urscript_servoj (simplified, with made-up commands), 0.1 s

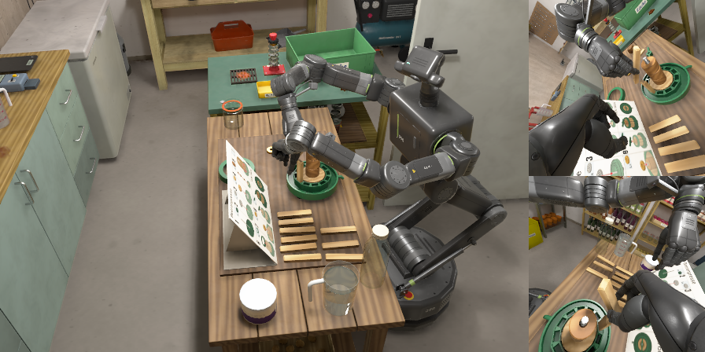R joints 115 35 -86 82 129 -76 -20, 495 -68 254, -25 7 -97, 27 96 0, 9, tips 15 30 124, 15 63 125, 7 45 63, -10 42 56, -22 42 51. L joints 107 15 -58 48 102 -95 -57, 610 66 287, 13 -1 -99, 8 100 0, 16, tips 15 -25 124, 15 -69 125, 7 -43 74, -10 -40 66, -22 -39 60. Torso joints 195. Base. Camera 1033 1177 1286, -22 -72 -66, -95 32 -4
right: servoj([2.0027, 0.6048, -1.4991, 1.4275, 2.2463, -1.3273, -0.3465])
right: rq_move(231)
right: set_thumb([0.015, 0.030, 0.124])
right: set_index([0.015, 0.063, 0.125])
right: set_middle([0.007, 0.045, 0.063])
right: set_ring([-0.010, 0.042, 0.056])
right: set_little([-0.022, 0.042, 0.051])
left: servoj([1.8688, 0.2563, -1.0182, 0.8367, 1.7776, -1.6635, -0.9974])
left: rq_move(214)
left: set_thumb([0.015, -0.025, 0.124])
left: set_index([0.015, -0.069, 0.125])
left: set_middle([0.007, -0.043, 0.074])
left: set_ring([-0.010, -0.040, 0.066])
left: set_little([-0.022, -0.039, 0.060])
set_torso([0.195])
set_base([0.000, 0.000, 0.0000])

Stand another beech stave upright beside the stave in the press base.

right: servoj([1.9484, 0.5813, -1.4764, 1.2612, 2.3548, -1.4713, -0.3943])
right: rq_move(255)
right: set_thumb([0.016, 0.044, 0.120])
right: set_index([0.017, 0.049, 0.121])
right: set_ring([-0.010, 0.043, 0.056])
right: set_little([-0.021, 0.042, 0.051])
left: servoj([1.8690, 0.2561, -1.0185, 0.8357, 1.7775, -1.6639, -0.9978])
left: rq_move(213)
left: set_index([0.015, -0.068, 0.125])
left: set_ring([-0.010, -0.041, 0.066])
left: set_little([-0.021, -0.039, 0.060])
set_base([0.000, 0.000, 0.0001])
